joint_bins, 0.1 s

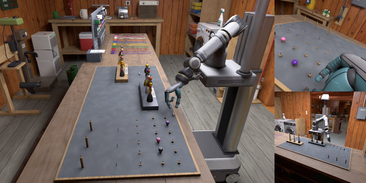R joints -87 56 -48 88 76 16 3, 434 472 59, -4 44 -90, 100 10 0, 9, tips 13 24 104, 13 55 106, 6 36 62. Torso joints 581. Base. Camera 638 1229 535, -5 -88 -46, -100 5 0

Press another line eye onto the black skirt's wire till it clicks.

129 130 130 126 129 127 128 27 128 128 128 128 128 128 128 128 128 128 128 128 128
